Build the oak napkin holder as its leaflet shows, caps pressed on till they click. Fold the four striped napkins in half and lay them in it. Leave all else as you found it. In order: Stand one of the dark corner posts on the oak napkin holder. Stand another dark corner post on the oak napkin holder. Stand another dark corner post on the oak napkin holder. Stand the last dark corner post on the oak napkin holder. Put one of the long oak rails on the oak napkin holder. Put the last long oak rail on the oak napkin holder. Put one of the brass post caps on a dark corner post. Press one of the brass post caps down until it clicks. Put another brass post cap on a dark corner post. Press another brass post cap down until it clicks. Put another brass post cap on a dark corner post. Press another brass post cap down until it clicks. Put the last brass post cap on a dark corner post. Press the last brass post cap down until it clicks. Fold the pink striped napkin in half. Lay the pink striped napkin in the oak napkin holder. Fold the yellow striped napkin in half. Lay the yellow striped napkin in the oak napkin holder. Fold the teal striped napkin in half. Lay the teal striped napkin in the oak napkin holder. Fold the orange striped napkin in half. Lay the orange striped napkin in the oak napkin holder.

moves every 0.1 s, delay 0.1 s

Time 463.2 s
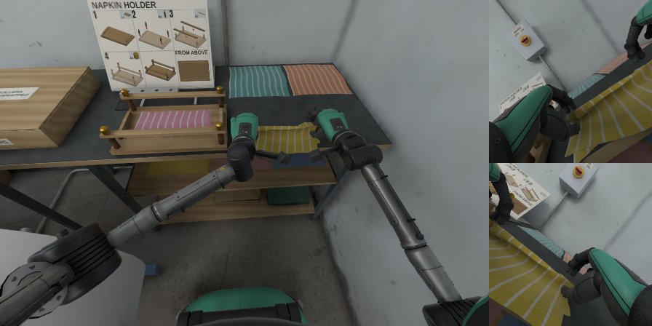C553 R556610371488577563486436575027t515526624i524568625m506568625r490540566l478539559e587597241 L506610367505577564496564423027t515474625i524433625m506432625r490459565l478460559e433589267 E496544

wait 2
R500499499 L500499498
R500497498 L500497497
R500495496 L500495496501499500500
R500494495501500500500 L500494496
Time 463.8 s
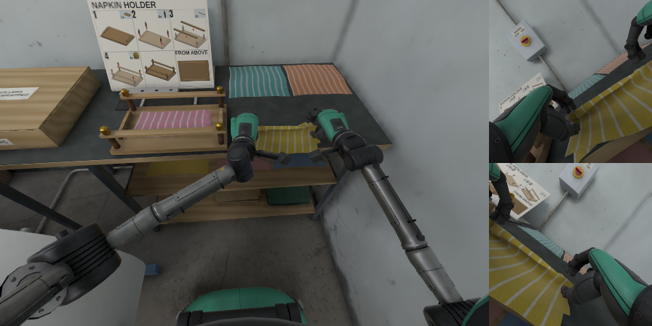C553 R556610370488577563486436575027t515526624i524567625m506567625r490540566l478539559e587597240 L506610367505577564496564423026t515474625i524433625m506433625r490460566l478460560e433589267 E496544

R500494495 L501493495501500500500
R500493495 L500493495
R501491494501500500500 L500492494501500500500e495498500
R501491491503500501500 L500491491502500500500
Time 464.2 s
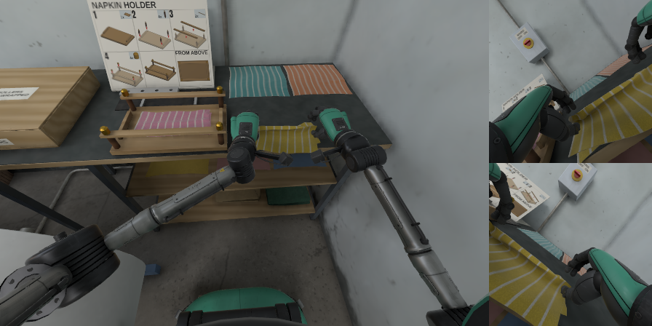C553 R556607368488576564486435575027t515526624i524567625m506567625r490540566l478539559e588597239 L506607365505576565496565424026t515474625i524433625m506433625r490460566l478460560e432590266 E496544

R501489488504500501500 L501489488504500500500
R501488485505500501500 L501488485505500500500
R501487484505500501500 L501486484506500500500
R501487484505500501500 L501486484506500500500
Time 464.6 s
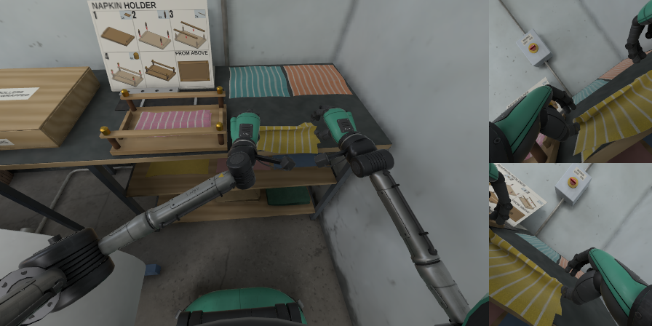C553 R557603364487572568487431571027t515526624i524567625m506567625r490540566l478539559e588597234 L506603360505573568496569427026t515474625i524433625m506433625r490460566l478460560e430590265 E496544

R500488486505500501500 L500488486505500500500
R500491488504500501500 L500491489504500500500
R500494493 L500495492
R500497497501500500500
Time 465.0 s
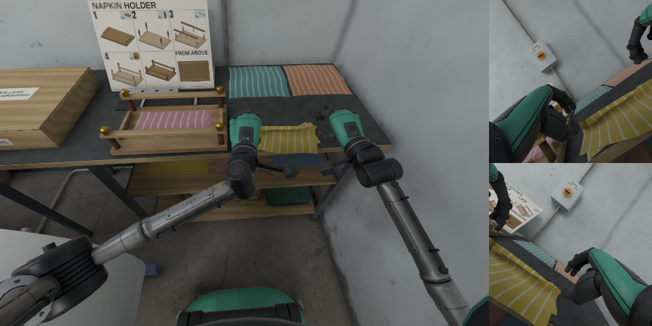C553 R557598358486568572488426567027t515526624i524567625m506567625r490540566l478539559e588598227 L506598355505568573496574432026t515474625i524433625m506433625r490460566l478460560e428592262 E496544

hold
hold
hold
L502500498501500499500t500502500i500498500m500498500
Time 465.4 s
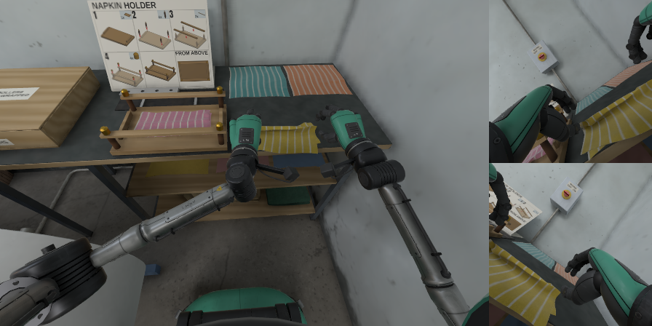C553 R557597357486567573488426566027t515526624i524567625m506567625r490540566l478539559e588598226 L506598354505567574496574433026t515474625i524433625m506433625r490460566l478460560e428592261 E496544

L504502495502500499500t500507500i500493500m500493500
L507505492502500500500
L508506490503500500500e503503498
L511508486504500500500e504504496
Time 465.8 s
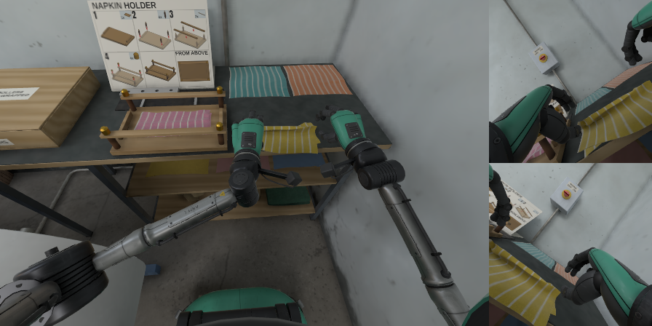C553 R557597357486567573488426566027t515526624i524567625m506567625r490540566l478539559e588598226 L508599352505565575496576435038t515480625i524427625m506427625r490460566l478460560e428593260 E496544

L512509484505501500500
L514510483505501499500
L513510484505500499500
L514511485505500500500
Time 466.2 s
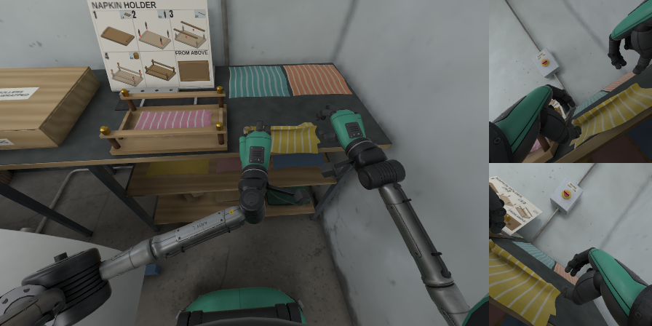C553 R557597357486567573488426566027t515526624i524567625m506567625r490540566l478539559e588598226 L513602346507560580496580440040t515481625i524426625m506426625r490460566l478460560e430595258 E496544

L515511488505501500500
L516513493504501500500
L516513498
L516513500502500500500
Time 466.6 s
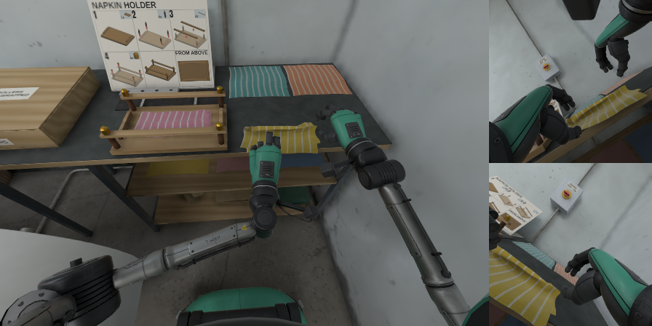C553 R557597357486567573488426566027t515526624i524567625m506567625r490540566l478539559e588598226 L520607341507555583496584445040t515481625i524426625m506426625r490460566l478460560e435597256 E496544

L516513501502500499500
L516513501502500500500
L516512501502500500500
L515512502502500500500
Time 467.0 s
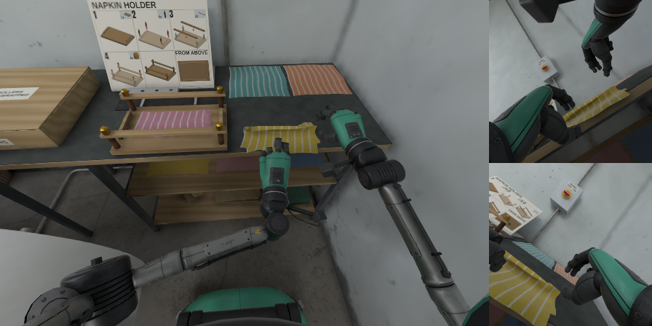C553 R557597357486567573488426566027t515526624i524567625m506567625r490540566l478539559e588598226 L526612342507552585496585448040t515481625i524426625m506426625r490460566l478460560e442597256 E496544

L513512504502500500500
L509509507
L505506508
L501503509
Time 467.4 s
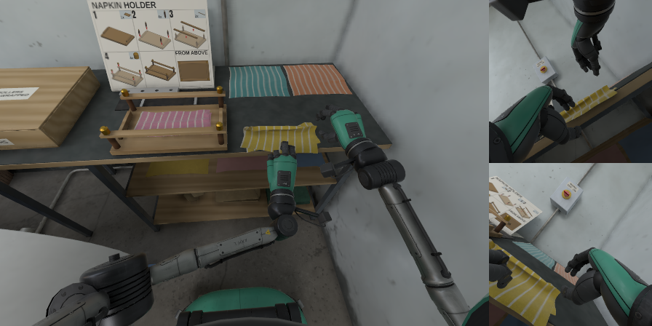C553 R557597357486567573488426566027t515526624i524567625m506567625r490540566l478539559e587598226 L531616344507550586496586450040t515481625i524426625m506426625r490460566l478460560e449596257 E496544

L500502510
L499501509e502496507
L499501507
L500501505
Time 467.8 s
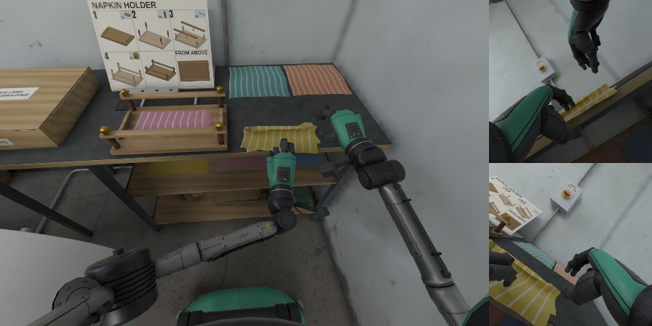C553 R557597357486567573488426566027t515526624i524567625m506567625r490540566l478539559e588598226 L531618348507550586496586450040t515481625i524426625m506426625r490460566l478460560e451595259 E496544

L500501504
hold
hold
hold
L500499501
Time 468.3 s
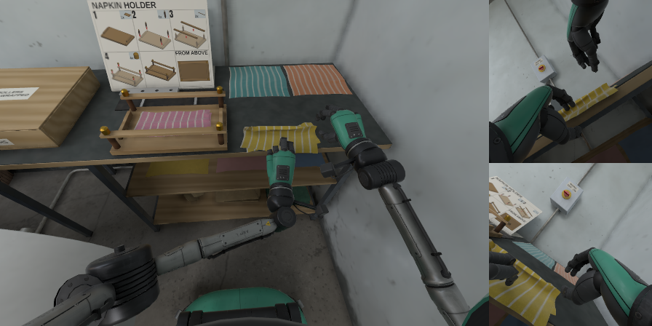C553 R557597357486567573488426566027t515526624i524567625m506567625r490540566l478539559e588598226 L531618349507550586496586450040t515481625i524426625m506426625r490460566l478460560e451595260 E496544

L500498504
L499496506
L499495507
L499495507
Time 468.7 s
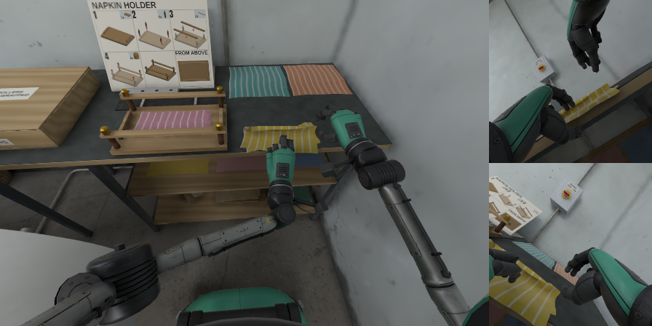C553 R557597357486567573488426566027t515526624i524567625m506567625r490540566l478539559e588598226 L531617351507551586496586450040t515481625i524426625m506426625r490460566l478460560e452594261 E496544

L500495507e500494509
L500495504e498494510
L500494502e497495508
L499494500e497498504
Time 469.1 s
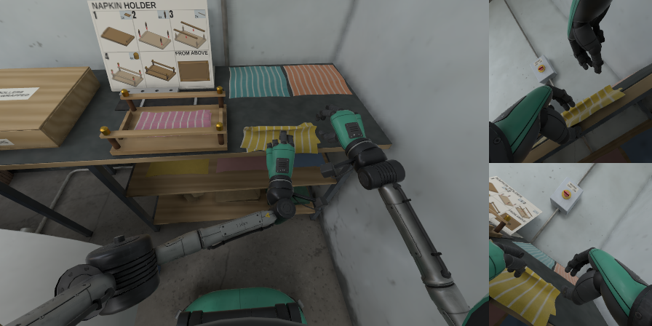C553 R557597357486567573488426566027t515526624i524567625m506567625r490540566l478539559e588597226 L531615353507550586496586450040t515481625i524426625m506426625r490460566l478460560e451592264 E496544

L500493500
L500494501
L500494501
L499495501
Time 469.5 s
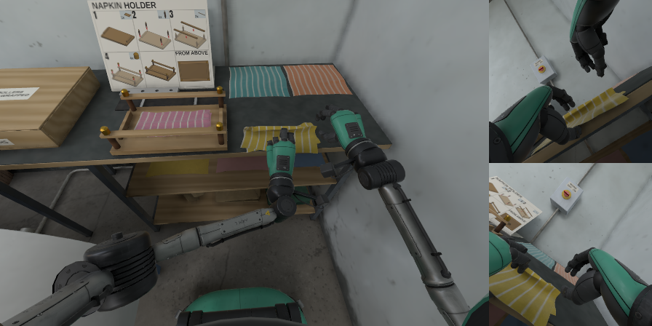C553 R557597357486567573488426566027t515526624i524567625m506567625r490540566l478539559e588598226 L531613354507551586496586450041t515482625i524426625m506426625r490460566l478460560e450592265 E496544

L499495501t500498499
L499495502
L500495502t500497499
L499495503
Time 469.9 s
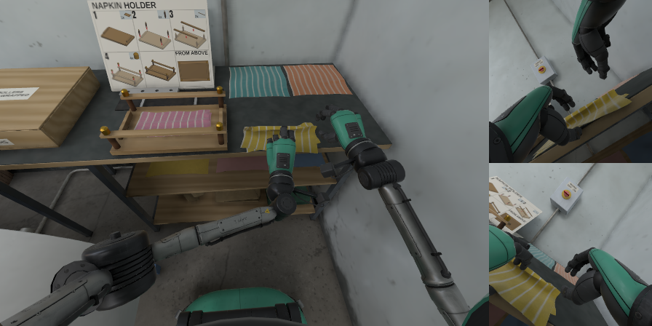C553 R557597357486567573488426566027t515526624i524567625m506567625r490540566l478539559e588598226 L531611354507551586496586449043t515483624i524426625m506426625r490460566l478460560e450592265 E496544

L499495503t500495500
L498496505t500493500
R500500500 L497496507
L496497509t500489499
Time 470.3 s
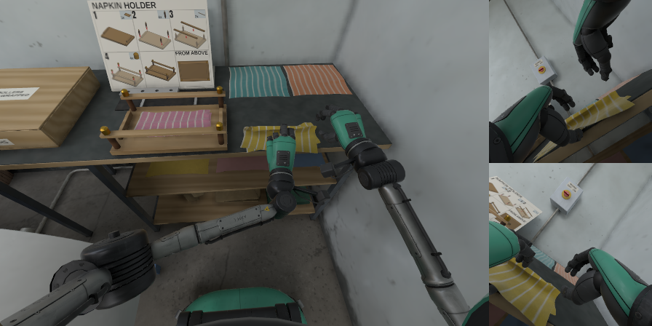C553 R557597357486567573488426566027t515526624i524567625m506567625r490540566l478539559e588598226 L530610355507551586496586449047t515488625i524426625m506426625r490460566l478460560e449591266 E496544

L495497510t499487499
L495498511t499484498
L495499511t498481498
Lt497478498
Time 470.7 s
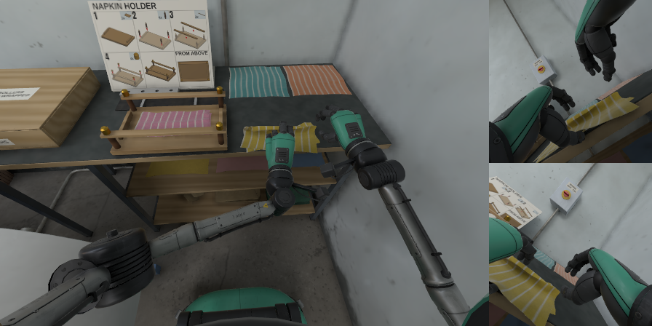C553 R557597358486567573488426566027t515526624i524567625m506567625r490540566l478539559e588598227 L530608356508552585497585448051t517492625i524426625m506426625r490460566l478460560e449591267 E496544

Lt497475497
Lt496472497
Lt496470496
Lt496468495
Lt496467494
Lt496466494
Lt496464493
Lt496463492
Lt496462492
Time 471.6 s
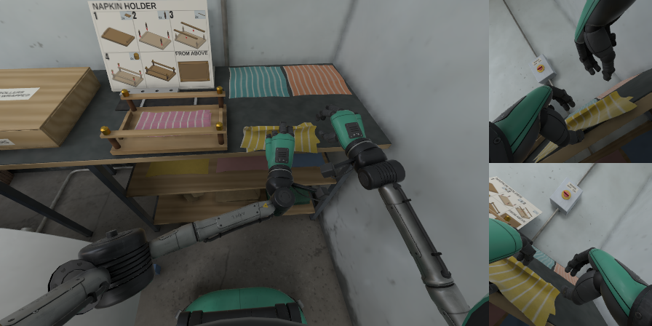C553 R557597358486567573488426566027t515526624i524567625m506567625r490540566l478539559e587598227 L530609356508553584497585447049t517489625i524426625m506426625r490460566l478460560e448591267 E496544

L496499509t495462491
L497500507
L498500505t495463490
L498500504t496464490
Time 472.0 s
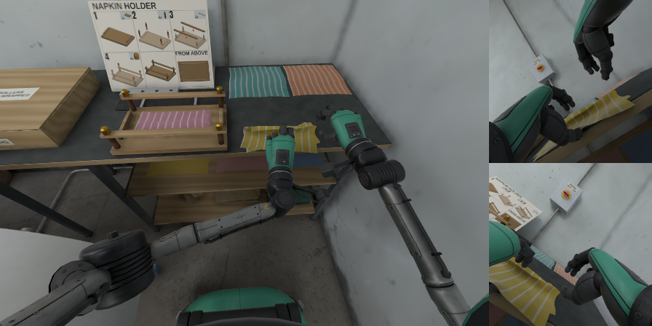C553 R557597358486567573488426566027t515526624i524567625m506567625r490540566l478539559e587598227 L530610355508553584497585447044t515485625i524426625m506426625r490460566l478460560e449591266 E496544

L498500502
L499500501
L501503499t500490497
L503502495t503520506
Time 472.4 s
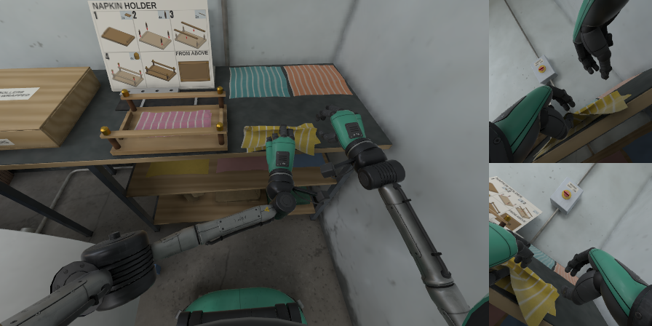C553 R557597357486567573488426566027t515526624i524567625m506567625r490540566l478539559e588598226 L530611354507551586497586449012t511453616i524426625m506426625r490460566l478460560e450592265 E496544

L501498496501500500500t503526508
L500496498t503522506
L500496500
L500496501
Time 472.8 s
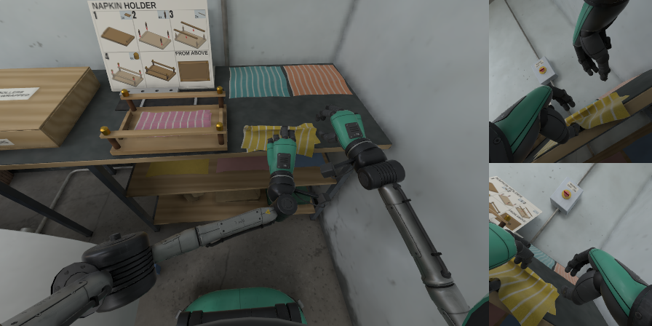C553 R557597357486567573488426566027t515526624i524567625m506567625r490540566l478539559e588598226 L531610353507550586497586450037t515478624i524426625m506426625r490460566l478460560e450592265 E496544

L500496502
L499496502
hold
L499498501
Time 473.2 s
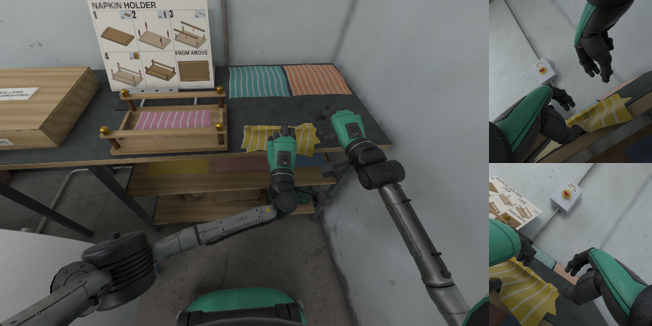C553 R557597357486567573488426566027t515526624i524567625m506567625r490540566l478539559e588598226 L531609354507550586497586450040t515480625i524426625m506426625r490460566l478460560e450592265 E496544

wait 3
L500499500
L500499501
L499498503
L499497503
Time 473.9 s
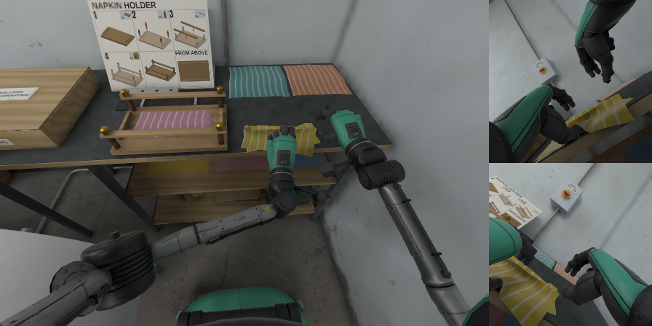C553 R557597357486567573488426566027t515526624i524567625m506567625r490540566l478539559e588598226 L531608354507550586497586450040t515480625i524426625m506426625r490460566l478460560e449592265 E496544

L498497504
L498498504
L497499504
L496499503
